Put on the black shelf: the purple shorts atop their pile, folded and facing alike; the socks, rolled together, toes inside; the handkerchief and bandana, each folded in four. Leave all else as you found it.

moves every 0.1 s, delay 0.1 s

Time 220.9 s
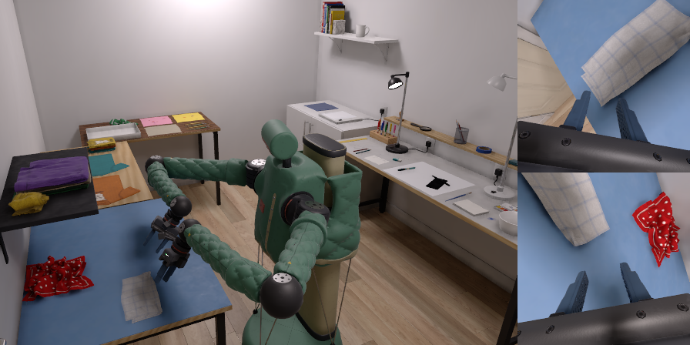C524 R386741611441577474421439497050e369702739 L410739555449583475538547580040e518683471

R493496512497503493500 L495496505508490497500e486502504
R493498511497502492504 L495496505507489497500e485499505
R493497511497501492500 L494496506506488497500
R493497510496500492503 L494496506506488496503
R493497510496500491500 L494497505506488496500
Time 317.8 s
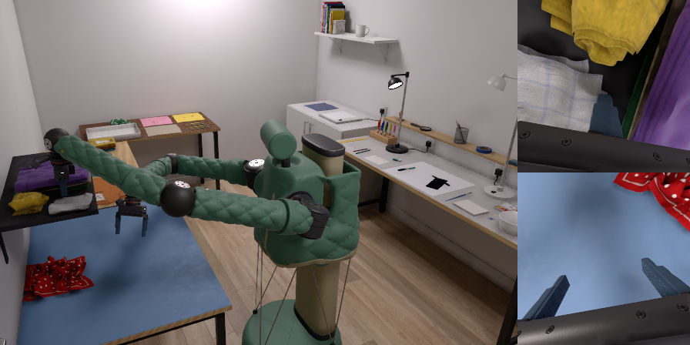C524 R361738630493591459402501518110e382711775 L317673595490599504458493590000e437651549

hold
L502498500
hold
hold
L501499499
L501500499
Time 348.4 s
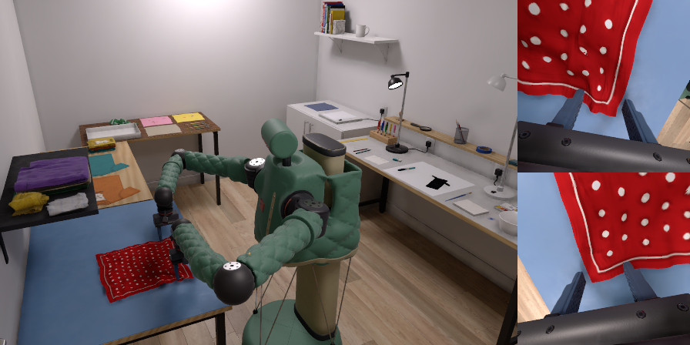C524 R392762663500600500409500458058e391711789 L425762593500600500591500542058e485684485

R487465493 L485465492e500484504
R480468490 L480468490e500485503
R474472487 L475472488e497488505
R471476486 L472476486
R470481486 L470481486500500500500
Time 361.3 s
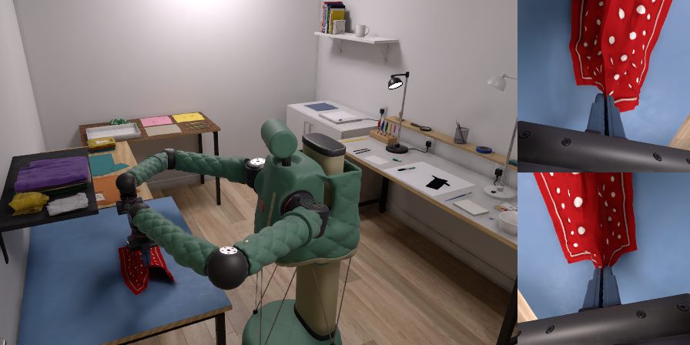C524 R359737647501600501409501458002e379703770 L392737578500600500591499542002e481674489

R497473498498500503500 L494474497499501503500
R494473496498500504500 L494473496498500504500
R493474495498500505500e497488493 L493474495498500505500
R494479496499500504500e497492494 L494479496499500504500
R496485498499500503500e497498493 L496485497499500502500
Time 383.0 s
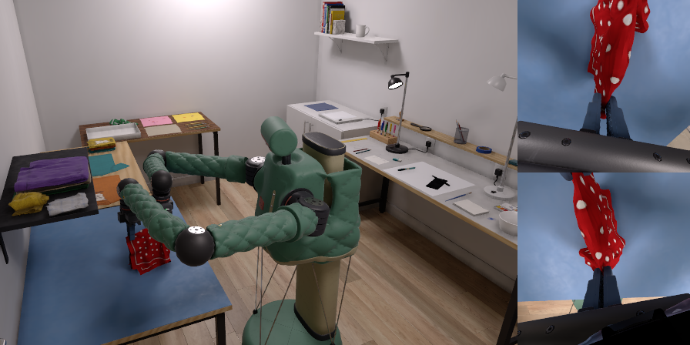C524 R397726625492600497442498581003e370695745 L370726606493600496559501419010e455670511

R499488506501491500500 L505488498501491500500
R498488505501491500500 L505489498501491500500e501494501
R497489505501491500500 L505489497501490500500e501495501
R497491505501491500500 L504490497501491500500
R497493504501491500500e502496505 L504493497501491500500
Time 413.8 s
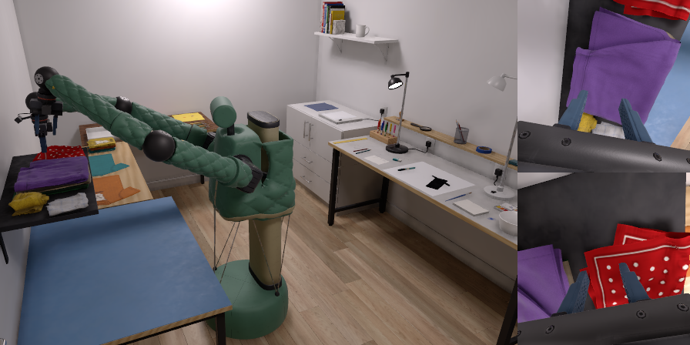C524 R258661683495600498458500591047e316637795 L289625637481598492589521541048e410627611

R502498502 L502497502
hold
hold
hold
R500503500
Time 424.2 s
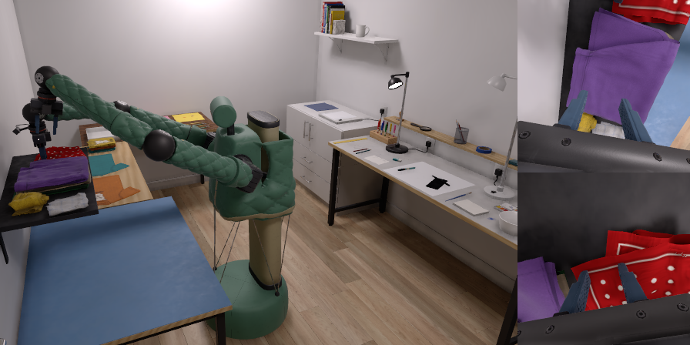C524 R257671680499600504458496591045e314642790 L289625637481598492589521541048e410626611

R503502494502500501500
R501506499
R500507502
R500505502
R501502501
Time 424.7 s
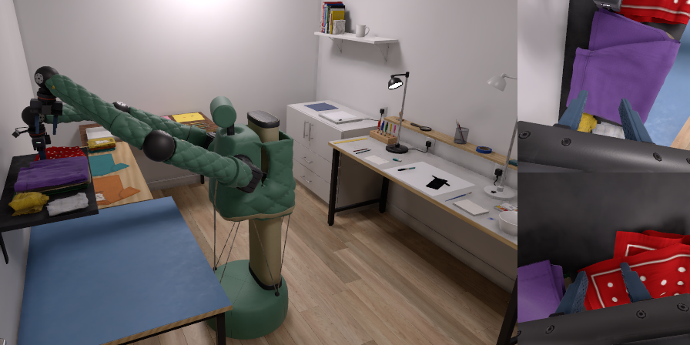C524 R258673678498600506458493591050e314643787 L289625637481598492589521541048e410626611

hold
hold
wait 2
R501500501
R501501501
R501502502
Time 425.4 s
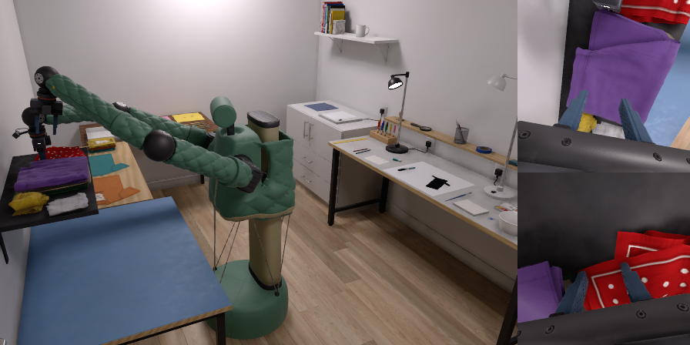C524 R258674678498600506458494591050e314643787 L289625637481598492589521541048e410626611

R501502502
R501502502
R501503501
hold
hold
R500502501
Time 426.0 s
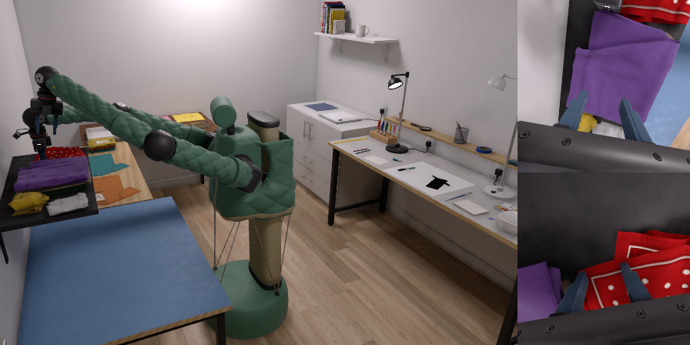C524 R258675678498600505458494591050e313644788 L289625637481598492589521541048e410626611

hold
R500502502501500501490
R500502503
R500502504501500500490
R499502504501500500490
R499502504501500501490
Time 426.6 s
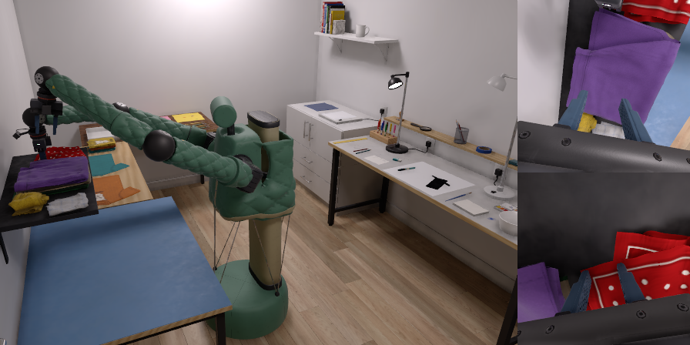C524 R258675678498600505458494591040e313644788 L289625637481598492589521541048e410626611

R499502505501500501490
R499502505501500500490
R499502505501501500490
R499501504500501500490
R499501505500500500490
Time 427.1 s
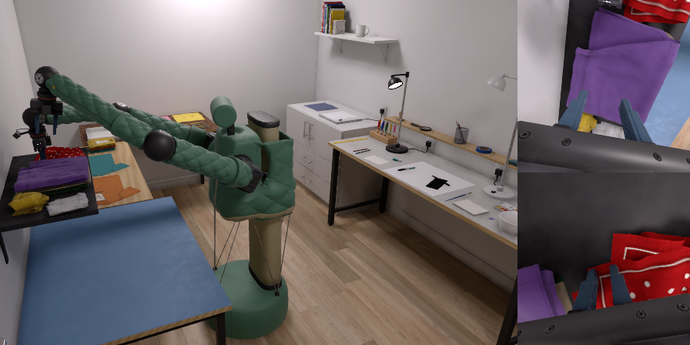C524 R257675680498600506459494591012e313644789 L289625637481598492589521541048e410626611

R500501504501500501495
R500502503501500501495
hold
hold
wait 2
R502497502
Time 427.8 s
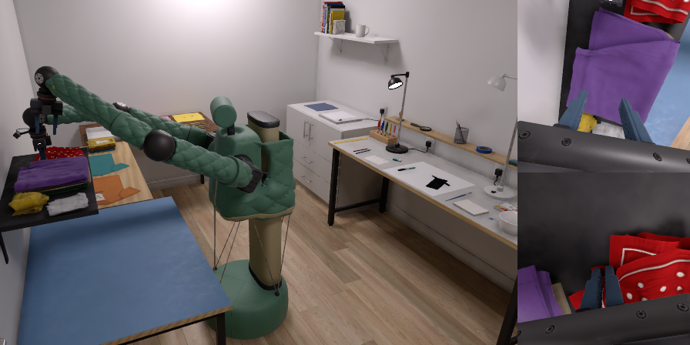C524 R256675680497600506459493591007e313644790 L289625637481598492589521541048e410626611

R503492502
R505485502
R506480503
R507477503497500501500
R508480504495499502500
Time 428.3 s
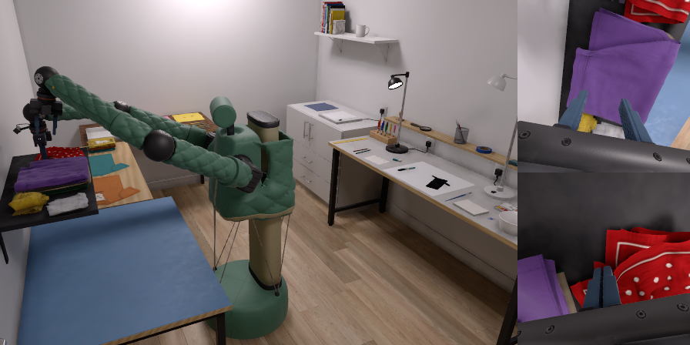C524 R258668681497600505459494591002e314641791 L289625637481598492589521541048e410626611

R507482506494499502500
R506483507493500502500e499499508
R505484507493500503500e500499511
R506484509493500503500e499501513
R506485509493500502500e498503514
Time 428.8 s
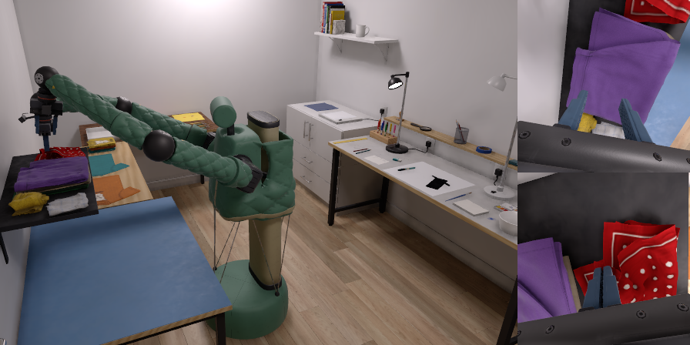C524 R261660684492600494458502591002e315639799 L289625637481598492589521541048e410626611

R506485511492500502500
R506488511493500503500
R506489512493500503500
R506491511493499503500
R506493511493499503500
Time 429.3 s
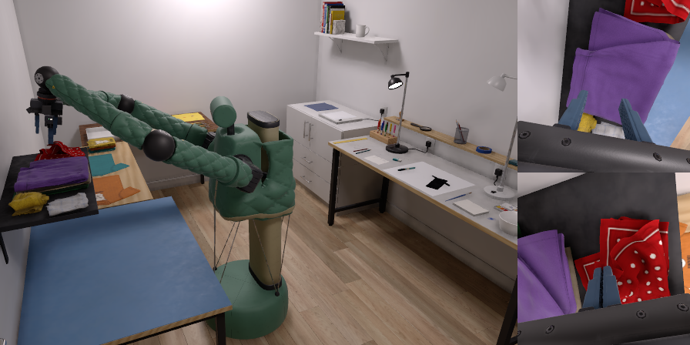C524 R264654689487597481458512590002e314638812 L289625637481598492589521541048e410626611

R506495512492500503500
R506497512493500503500
R506498512493500503500
R507497511493500503500
R507497512493500504500
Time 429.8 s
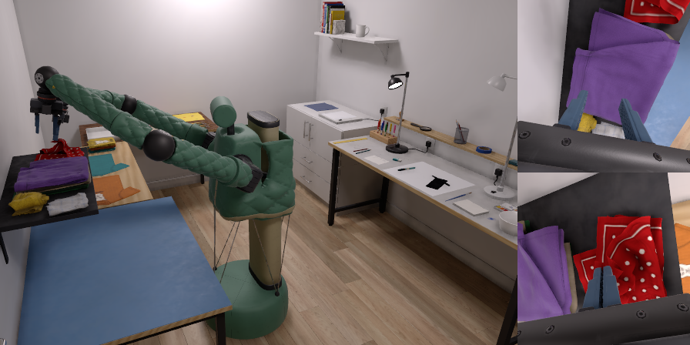C524 R266652695482593468456522587002e314642826 L289625637481598492589521541048e410626611

R508498512494500504500
R508498513494500504500e501509520
R507498514493500504500e501509521
R507497514493500504500
R507497514494500504500
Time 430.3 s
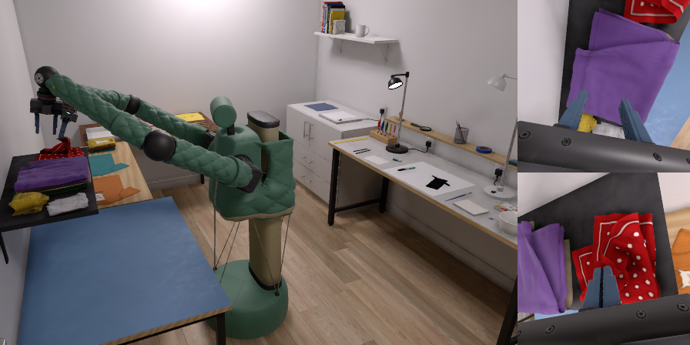C524 R269652703475586456454529584002e316645840 L289625637481598492589521541048e410626611

R507498515494500504500
R508497515493500503500
R507497512495500502500
R505498508496500502500
R504499503
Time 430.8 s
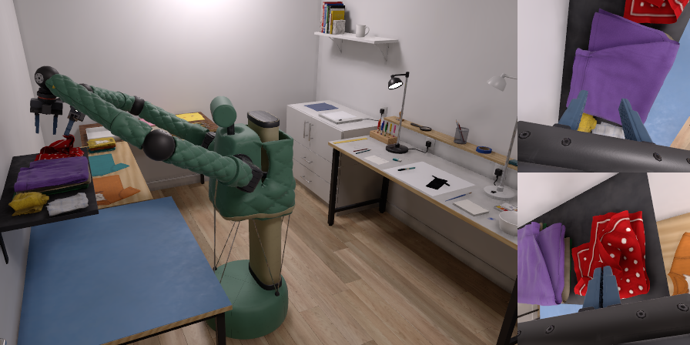C524 R272651711469579447453535581002e318651855 L289625637481598492589521541048e410626611

hold
hold
hold
hold
hold
hold
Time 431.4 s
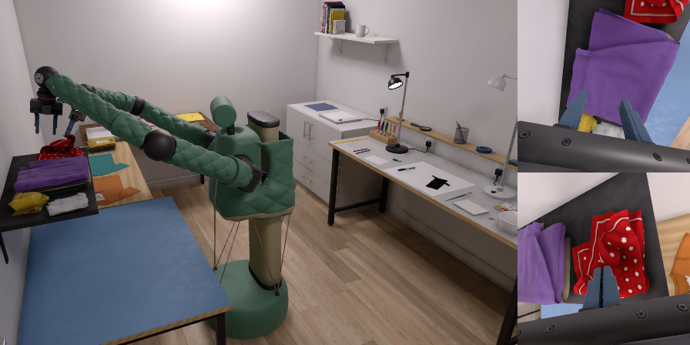C524 R272651711469579447453536580002e318651855 L289625637481598492589521541048e410626611

R502497498
hold
R502498499
hold
hold
L497500506500500499500
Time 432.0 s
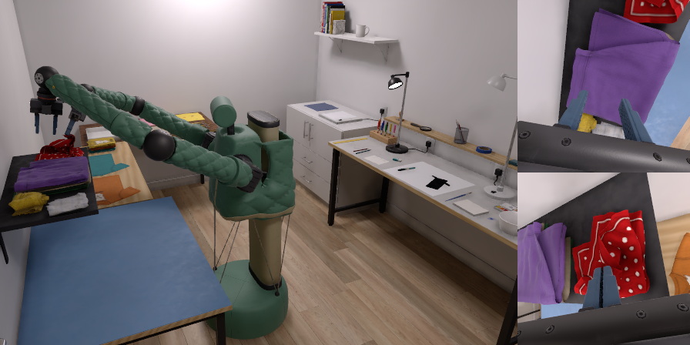C524 R273651711469579447453536580002e318651855 L289625637481598492589521541048e410626611

L491502513e481501518
L483506521501500498500e474502525
L479507526501500498500
L477510528501500498500
L477511527501500497500
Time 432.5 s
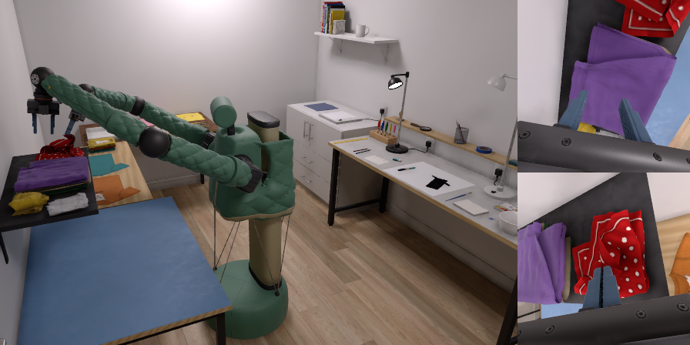C524 R273651711469579447453536580002e318651855 L282628645484598493590518541048e402626619

L478513525501500497500
L477514526501500498500e467509535
L478515525501500498500e469510536
L478516525502500497500e469513538
L479518524502500497500
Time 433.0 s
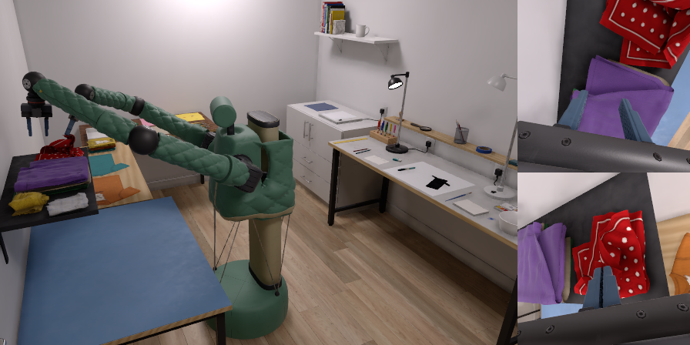C524 R273651711469579447452536580002e318651855 L268635660489599495590512541048e389629634

L479519522501500498500
L484516516501500499500
L490512511501500499500
L497504505
hold
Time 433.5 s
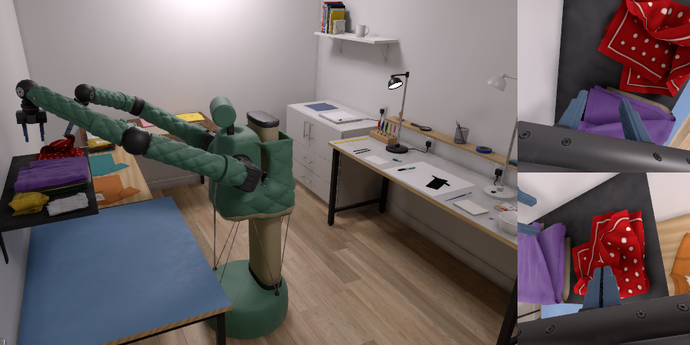C524 R272651711469579447453536580002e318651855 L257645670494600497591507541048e378634646

hold
hold
hold
L501500502500503500500
L500501503500507500500
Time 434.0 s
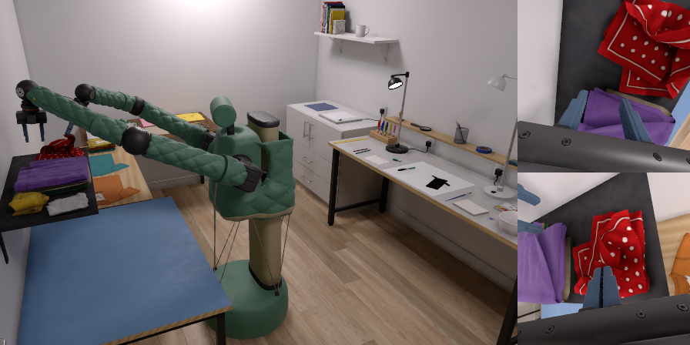C524 R273651711469579447453536580002e318651855 L257645671493600497591507541048e378634647

L500502505499511499500
L500503507499514499503
L500503508499516500500
L500503507499516500500
L500503507499515499500e489507518
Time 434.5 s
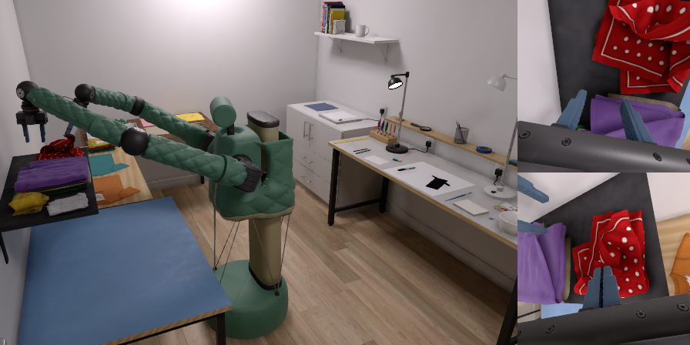C524 R273651711469579447453536580002e318651855 L256647674494600497598507521051e376636649

L500504508500515499500e489506518
L500503507500516500500
L500503506499516500500
L500503506499515499500
L499504507499515499500
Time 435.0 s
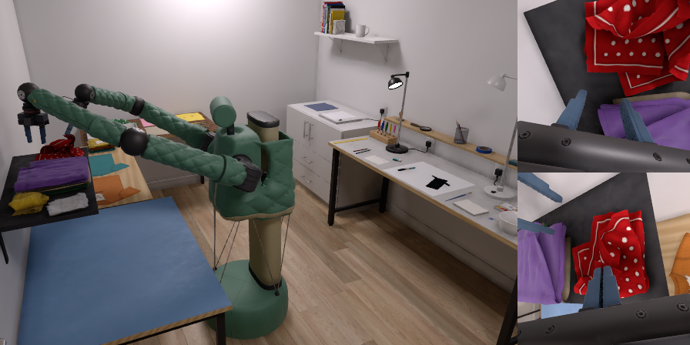C524 R273651711469579447453536580002e318651855 L254649678494600498600505492051e375637651

L500504507499515500500
L500504507500516500500
L501504506500516499500
L500504506499515499500
L500504506499515500500
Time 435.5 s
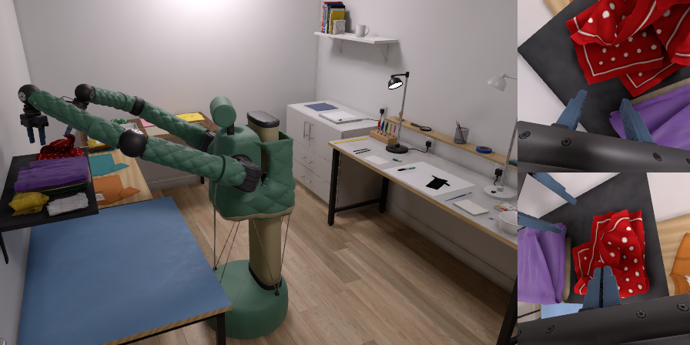C524 R273651711469579447453536580002e318651855 L253652682495600498593504463051e372639653

L500504506499515500500e492507515
L501504506499516500500e492506514
L501503506499516500500e491508514
L501505505500516500500e490510513
L500505505500515500500
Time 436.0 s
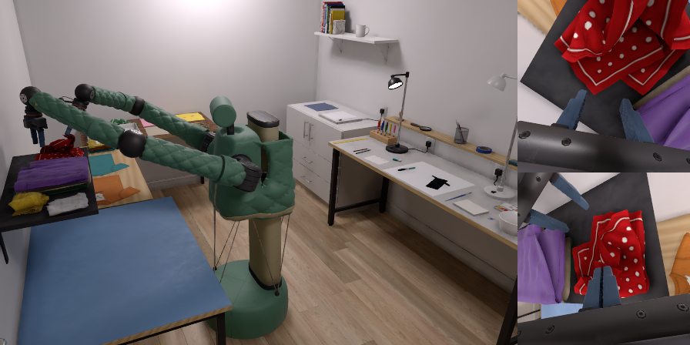C524 R273651711469579447452536580002e318651855 L252655685495600497578502437051e371640654

L500505505499515500500
L500504506499515500500
L501505506500515500500
L501505505500516500500
L501506504499516499500
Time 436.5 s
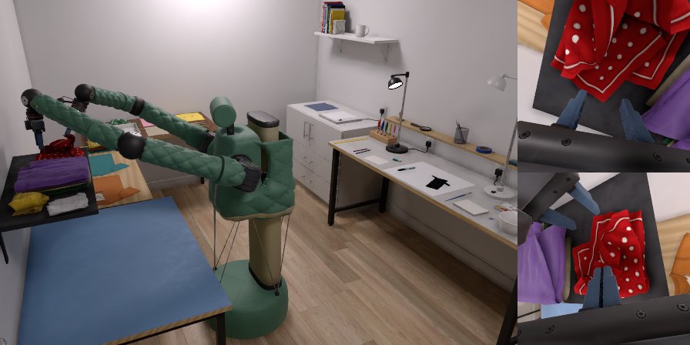C524 R273651711469579447453536580002e318651855 L251659689495600498554501416051e370643655

L501505505499515499500
L501504505499512500500
L501502502500509501500
L502500500
L503499499500501500500
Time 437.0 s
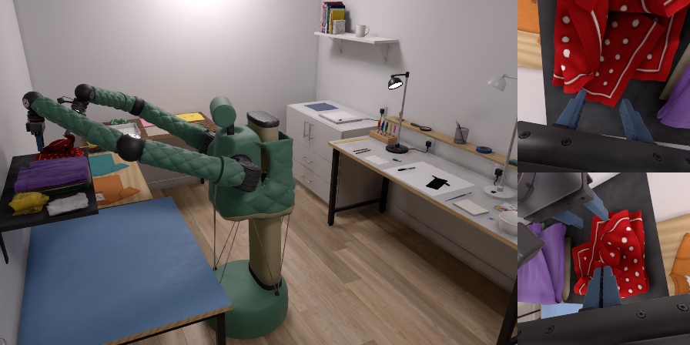C524 R272651711469579447453536580002e318651855 L250661691495600498534499406051e369645655

hold
hold
L500499501500501500500
L498499502501503499500
L496501503501505499500
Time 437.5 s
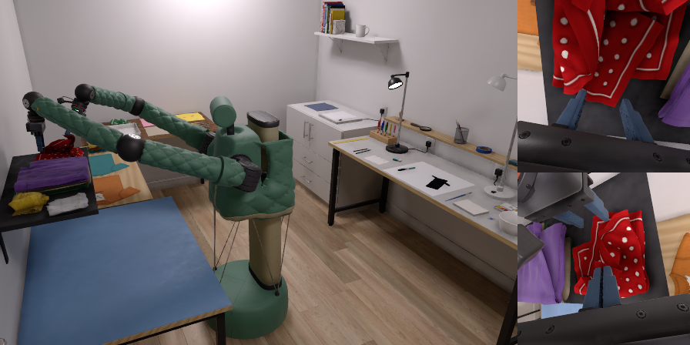C524 R273651711469579447453536580002e318651855 L250661691495600498533499406051e369645656

L495504503501506499500
L496507503501506499500e488509525
L497508502501506499500e488509524
L498508501501506499500e489511522
L499510502502506499500
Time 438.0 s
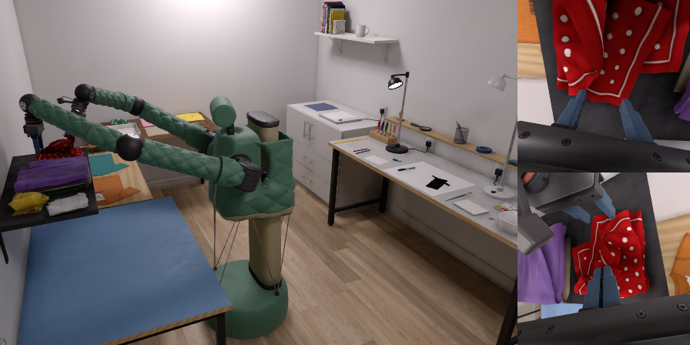C524 R272651711469579447453536580002e318651855 L247664693498600500523500403051e366647661

L500513502501504499500
L501515500
L501513500500501500500
L502510500
L503505500
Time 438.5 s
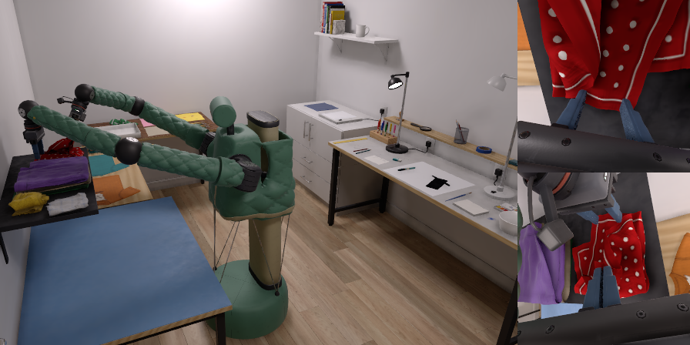C524 R273651711469579447453536580002e318651855 L245672694499600501517501401051e365651661

hold
hold
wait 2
L502499499
L502501499
L502502500
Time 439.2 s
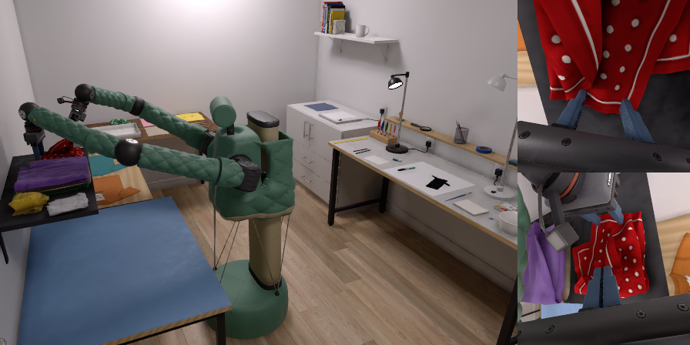C524 R273651711469579447453536580002e318651855 L245673694499600501516501401051e364652660

L502503500
L502503500
L502503499
hold
hold
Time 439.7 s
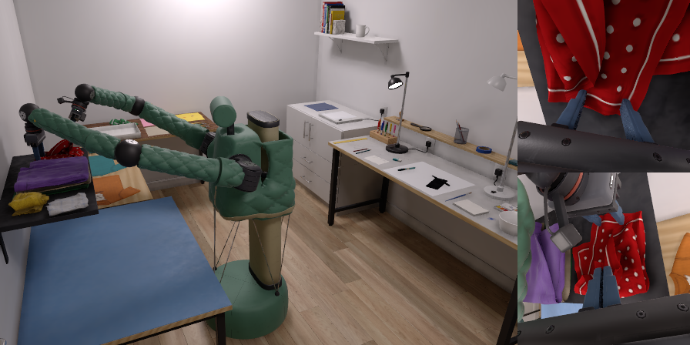C524 R273651711469579447452536580002e318651855 L245675694499600501516501401051e364653659

hold
hold
L502503500501500500490
hold
hold
L502503500500500500497
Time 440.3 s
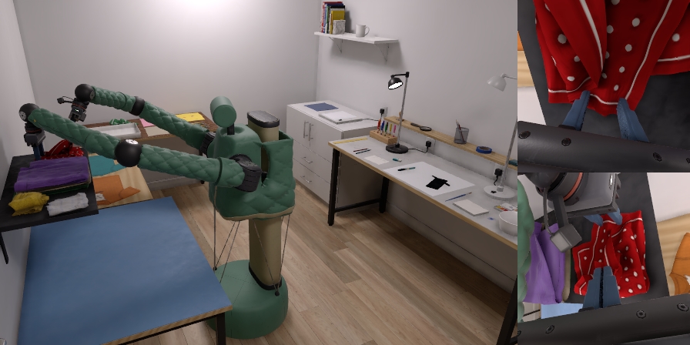C524 R273651711469579447452536580002e318651854 L245675694499600501516501401042e364653659

hold
hold
L502502500501500500490
L502502500501500500490
L502503499501500500497
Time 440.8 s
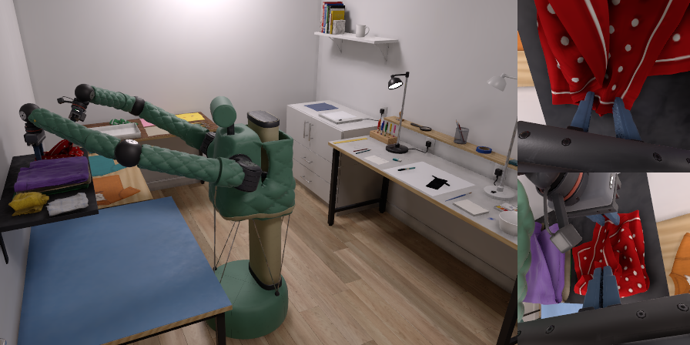C524 R273651711469579447453536580002e318651855 L245675694499600501517501401029e364653659

hold
L502503500500500500490
L502503500500500500490
L502502500500500500497
hold
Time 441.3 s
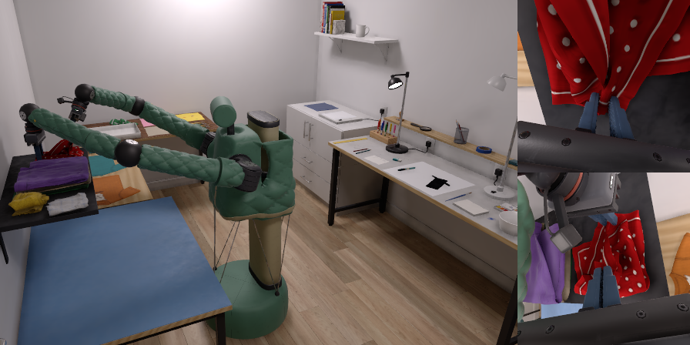C524 R273651711469579447452536580002e318651855 L245675694499600501517501401014e364653659

L502503500500500500493
L502503499501500500493
L502503499501500500495
L502503499500500500495
L502503499500500500495
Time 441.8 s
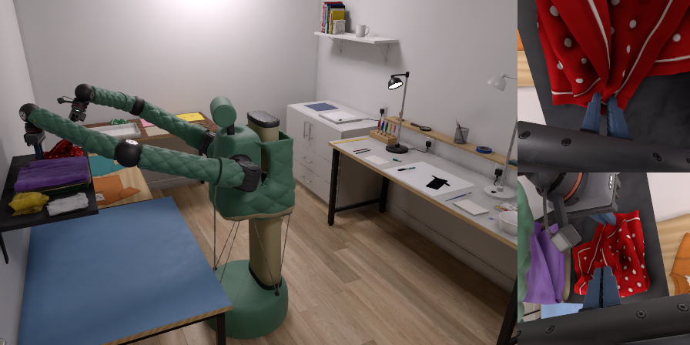C524 R273651711469579447453536580002e318651855 L245675694499600502517502401010e364653659

hold
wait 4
L503499499500499499500
L504496498
L505491497499498499500
L508485495499497500500
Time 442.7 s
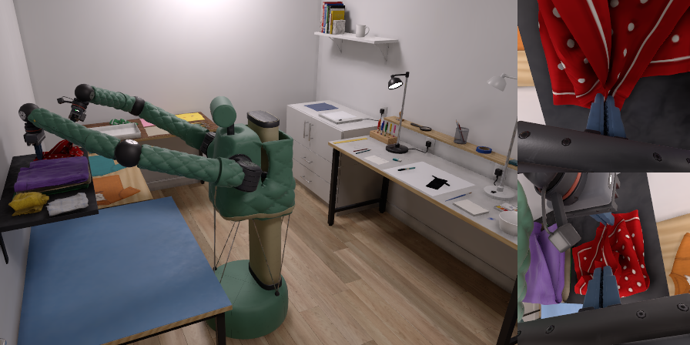C524 R272651711469579447453536580002e318651855 L246674693500600501518501402003e364652660

L511485495499496500500
L512489493499495499500
L512493492500494499500
L513496492500494500500
L514497491500495500500
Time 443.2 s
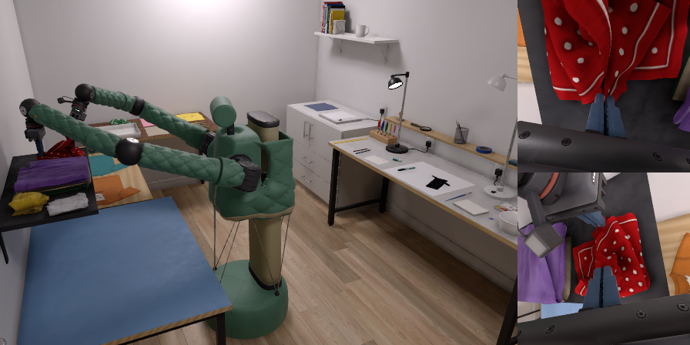C524 R273651711469579447452536580002e318651855 L250669691501600500526500403003e367650656

L514497491500495500500
L514497492500494500500e502502493
L513499492500494500500e503502493
L512501492500495500500
L511503493501495500500
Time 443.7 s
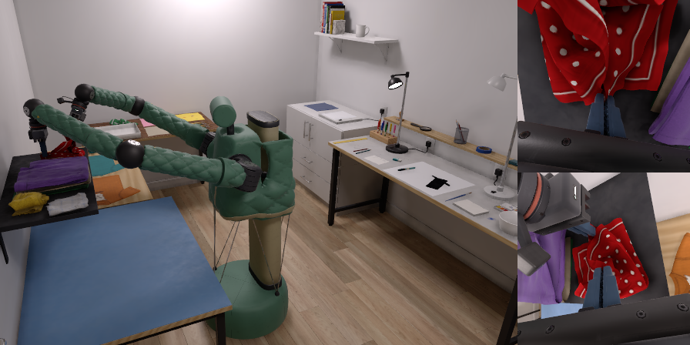C524 R273651711469579447453536580002e318651855 L256668686500600499536499407003e371649645

L509503494501495500500
L507503495500497500500
hold
hold
hold
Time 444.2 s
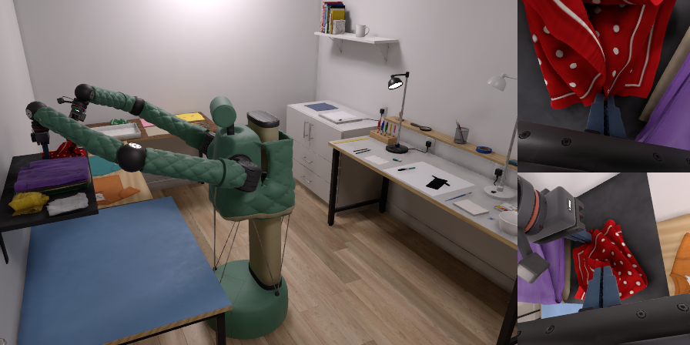C524 R273651711469579447453536580002e318651855 L259670684500600500542500409003e374650639

L502499499
hold
L503499497
L503499497
L503499498500499500500
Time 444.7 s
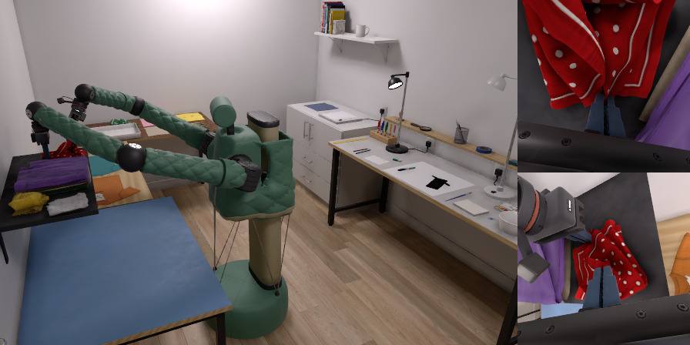C524 R273651711469579447452536580002e318651855 L260670683501600500541500409003e374650639

hold
hold
L501498500
L498498503500502500500
L495497507500503500500
